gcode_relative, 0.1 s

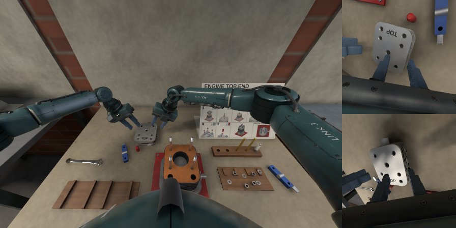R 522 70 95, 1 44 -90, -1 -90 -44, 41. L 522 192 88, -1 -45 -89, 1 89 -45, 40. Base. Head 0 41. Camera 114 0 527, 75 0 -66, 0 -100 0

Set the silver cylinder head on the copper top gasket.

T1 G91 G1 X0.4 Y0.3 Z0.4 A0.0 B0.0 C0.0 S41.1
